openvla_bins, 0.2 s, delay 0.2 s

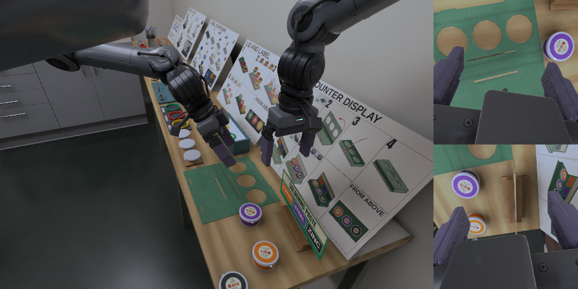R 164 24 607, 1 82 57, 95 -20 26, 94. L 35 18 698, 52 74 42, -4 51 -86, 94. Base. Camera 558, -1 -81 -59

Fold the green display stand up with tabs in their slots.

127 126 128 130 127 129 146 131 131 135 128 115 134 146 128 128 128
